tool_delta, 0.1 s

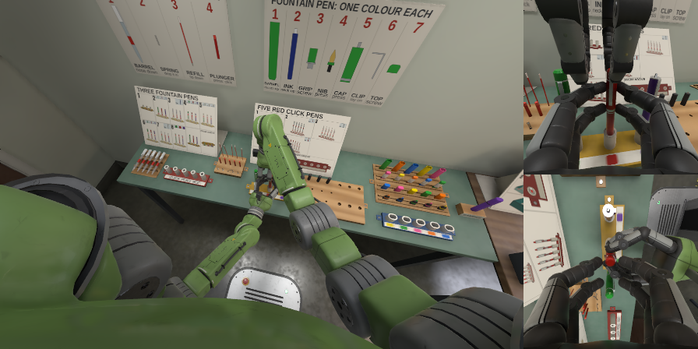R 20 690 428, 0 100 0, -20 0 -98, 22, tips 18 -19 147, 18 19 146, -18 19 146, -18 -19 146. L 36 738 422, 36 2 93, 93 0 -36, 10, tips 19 14 146, 18 -12 146, -18 -13 146, -18 14 146. Base. Camera 840, 0 86 52, 100 0 0

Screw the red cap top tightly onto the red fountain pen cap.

R502507500500500447501t500500499i500500500m500500500r500501500 L500500500500500500490t500494498i500509496m500508497r500491497 B500500500
